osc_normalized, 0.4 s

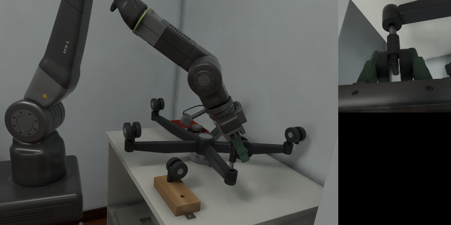R 551 -265 158, 50 -12 -86, 25 97 1, 43. Base. Camera 129 -817 451, 35 89 -29, 94 -35 7

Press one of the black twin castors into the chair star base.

[0.008, -0.008, -0.019, -0.011, -0.005, 0.000, 0.40, 0.000, 0.000, 0.000]
